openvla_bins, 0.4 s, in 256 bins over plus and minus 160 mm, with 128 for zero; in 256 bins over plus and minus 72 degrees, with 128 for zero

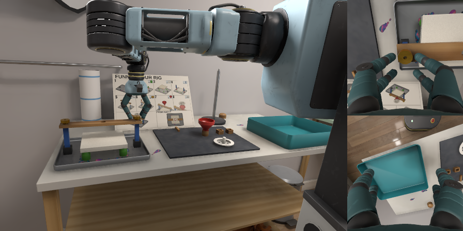R 569 -142 839, -6 96 26, -100 -5 -4, 112, tips 19 -66 131, 19 66 131, -19 66 131, -19 -66 131. L -147 -5 772, -5 96 26, -95 3 -32, 34, tips 19 25 131, 19 -25 131, -19 -24 131, -19 25 131. Base. Camera 338, 6 -96 -26

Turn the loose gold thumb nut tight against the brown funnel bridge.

128 128 128 128 128 128 255 128 128 128 128 128 128 128 128 128 128 128 128 123 129 124 130 85 116 77 128 128 128 128 128 128 128 128 128 128 128 128 128 128 128
